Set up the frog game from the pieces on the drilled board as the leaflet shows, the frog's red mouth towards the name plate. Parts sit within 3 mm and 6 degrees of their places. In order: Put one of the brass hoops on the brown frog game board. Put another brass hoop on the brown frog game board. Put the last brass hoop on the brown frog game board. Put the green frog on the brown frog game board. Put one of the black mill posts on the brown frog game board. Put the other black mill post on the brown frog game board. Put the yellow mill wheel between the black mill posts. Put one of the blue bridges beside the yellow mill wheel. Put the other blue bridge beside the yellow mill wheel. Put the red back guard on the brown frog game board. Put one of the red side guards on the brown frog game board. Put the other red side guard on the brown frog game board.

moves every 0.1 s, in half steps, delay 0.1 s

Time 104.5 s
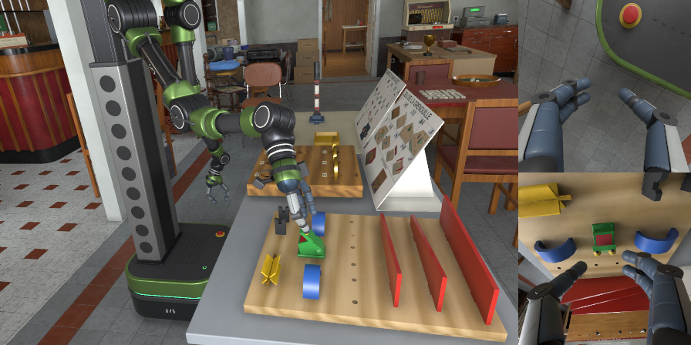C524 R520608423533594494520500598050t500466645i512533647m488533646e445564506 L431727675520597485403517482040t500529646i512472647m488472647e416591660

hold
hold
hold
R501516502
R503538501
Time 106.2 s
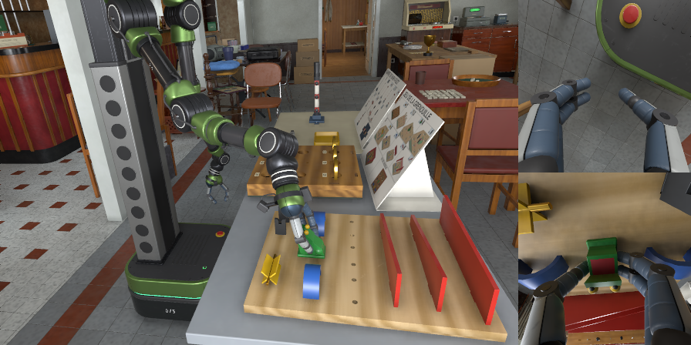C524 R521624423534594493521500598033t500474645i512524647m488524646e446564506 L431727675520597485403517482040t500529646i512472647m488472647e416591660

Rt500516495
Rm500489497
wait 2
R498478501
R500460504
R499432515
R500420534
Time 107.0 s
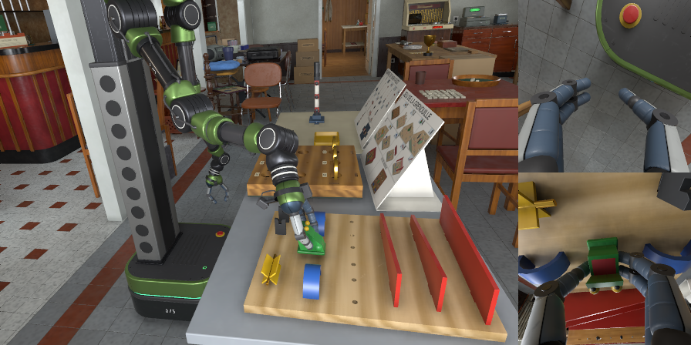C524 R521620423533594493521500598031t500476645i512524646m488524646e446564506 L431727675520597486403517482040t500529646i512472647m488472647e416591660

R502426570
R506446602502498499500
R506466626
R507478634
R508484636502498499500
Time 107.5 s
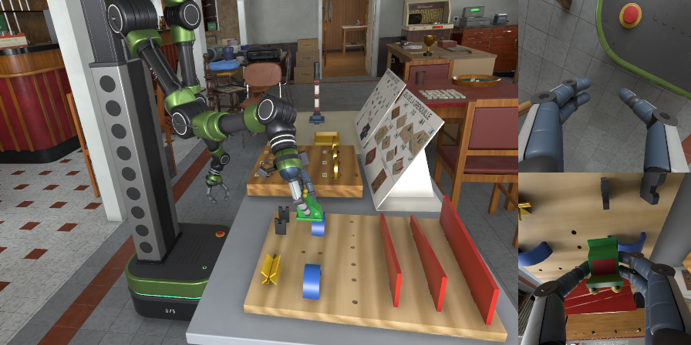C524 R522608441534594493520500598031t500476645i512524646m488524646e443572516 L431727675520597486403517482040t500529646i512472647m488472647e416591660

R508486636
R508486636502496499500
R506486638
R506486636
R506486636503498501500
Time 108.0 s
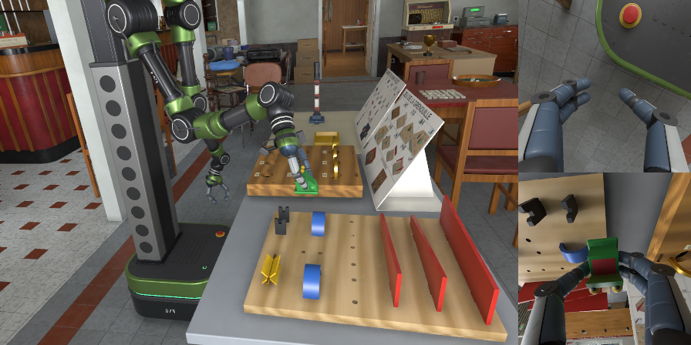C524 R524605470535594494519499598031t500476645i512524646m488524646e437580531 L431727675520597485403517482040t500529646i512472647m488472647e416591660

R508486636
R508486636503498501500
R508486636502498499500
R508486636
R508486636502498499500
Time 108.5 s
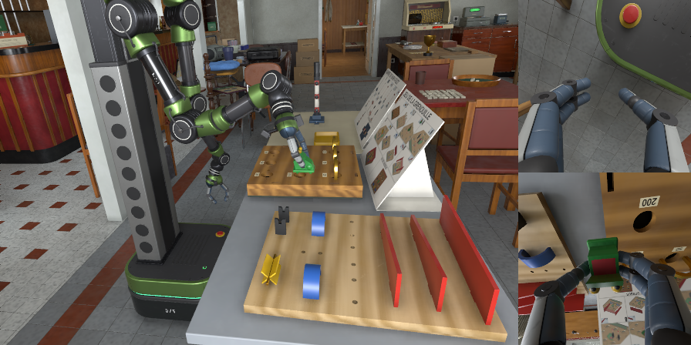C524 R525603500535594495518499598031t500476645i512524646m488524646e434584542 L431727675520597485403517482040t500529646i512472647m488472647e416591660

R507486634502496499500
R507486634
R506486632
R507494628503498501500
R505506618
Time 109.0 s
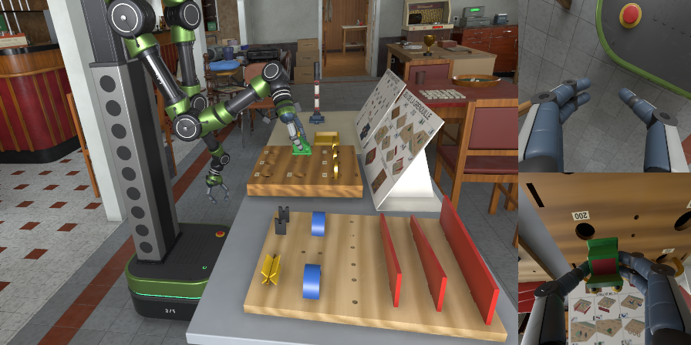C524 R527600529535594496516498599031t500476645i512524646m488524646e432585551 L431727675520597485403517482040t500529646i512472647m488472647e416591660

R503528584
R502544551502498499500
R499544520
R498536505
R498526501
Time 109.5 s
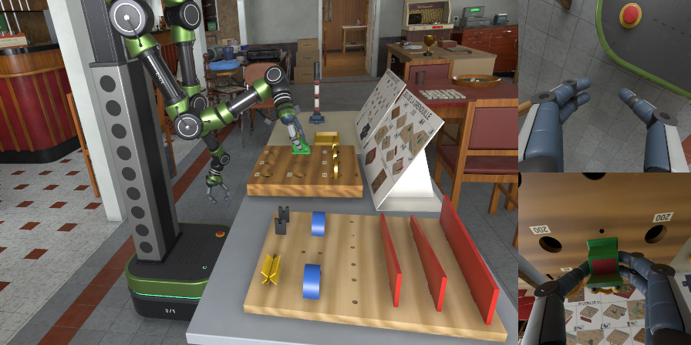C524 R528607544535594497515497599031t500476645i512524646m488524646e431586556 L431727675520597485403517482040t500529646i512472647m488472647e416591660

R498522501
R498512501
hold
hold
R497498499
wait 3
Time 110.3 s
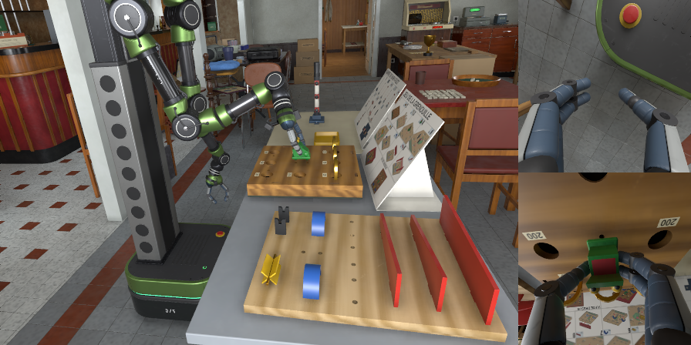C524 R528611544535594498515497599031t500476645i512524646m488524646e430586556 L431727675520597485403517482040t500529646i512472647m488472647e416591660

R497498499
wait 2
R497500499
R497504499497502499500
R497508499
R498510501
R498510501498500501500
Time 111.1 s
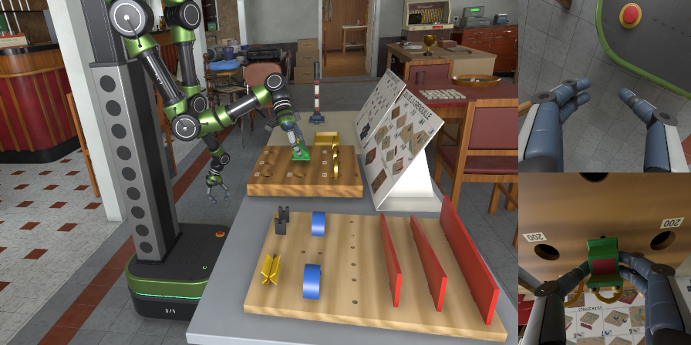C524 R528612543535594496516498599031t500476645i512524646m488524646e429586556 L431727675520597485403517482040t500529646i512472647m488472647e416591660

R498510501
R498510501
R497510499
R497512499t500514496m500488496
R497512499
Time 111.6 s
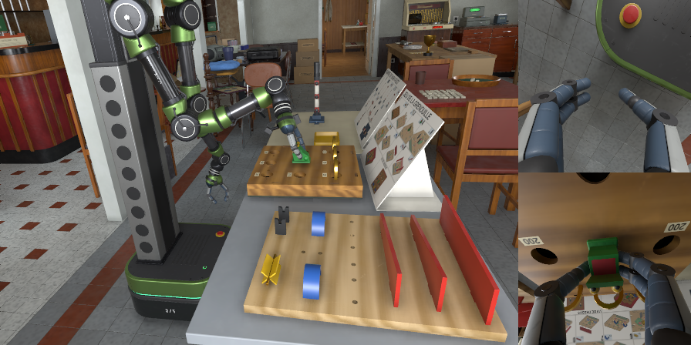C524 R528615544535594496516499599031t500476645i512524646m488524646e429586556 L431727675520597485403517482040t500529646i512472647m488472647e416591660

R498510501
hold
R497502499
R497498499
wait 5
Rt500510497i500491497m500491497
Rt500503499i500497499m500497499
Rt500499500i500501500m500501500
Rt500498500i500502500m500502500
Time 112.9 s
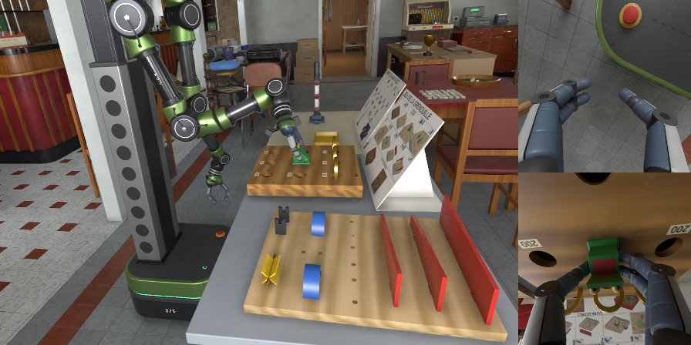C524 R528617544535594496516499599032t500475645i512525646m488525646e428587556 L431727675520597485403517482040t500529646i512472647m488472647e416591660

R500498500t500497500i500503500m500503500
Rt500496500i500504500m500504500
Rt500493500i500506500m500506500
R498498501
hold
R497488499i500502500
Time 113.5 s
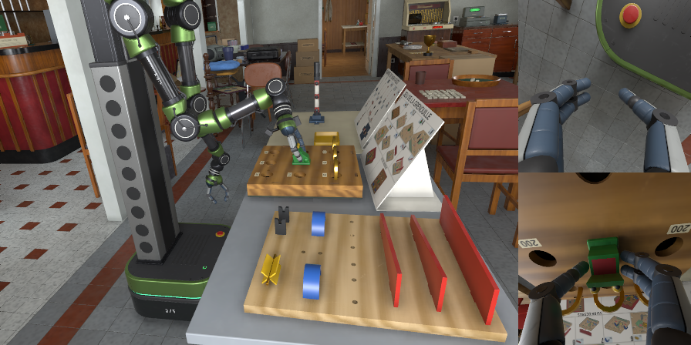C524 R528617543535594496516499599046t500468645i512531647m488531646e428587556 L431727675520597485403517482040t500529646i512472647m488472647e416591660

R497462499m500501500
R498432494t500506500i500493500m500494500
R494404485t500511500i500488500m500488500
R488402462499502498500t500511500i500488500
R479428427499502496500t500502500i500499499m500500501
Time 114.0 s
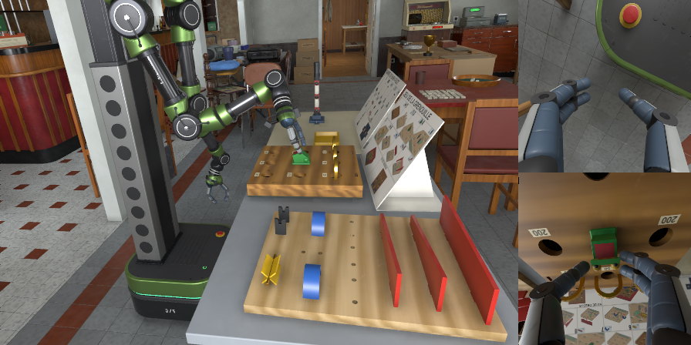C524 R528607543535594496516499599038t500472645i512528647m488527646e431586556 L431727675520597485403517482040t500529646i512472647m488472647e416591660

R470466396498502494500t500505499i500495499m500497499
R464494379498502494500t500510497i500491498m500492498
R461506372497502492500t500504501i500496501m500495500
R463510371497502492500t500501502i500498501m500497501
R464512373497502492500t500501500i500498500m500498500
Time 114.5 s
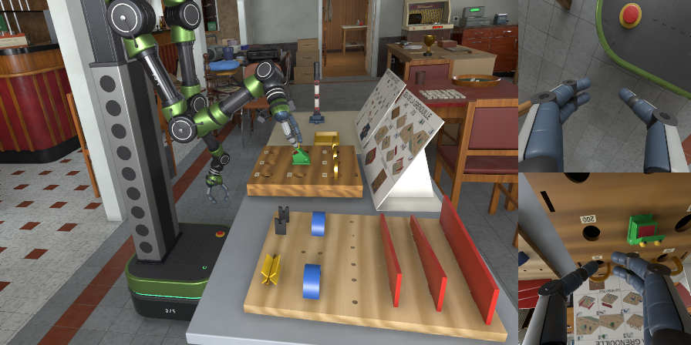C524 R522599522538592495517499599017t500483644i512517646m488518646e428587550 L431727675520597485403517482040t500529646i512472647m488472647e416591660

R464512373497504492500t500500501i500499500m500499500
R462512373497504492500t500499500
R462510373497504492500
R462512373497502492500
R464512373497502492500
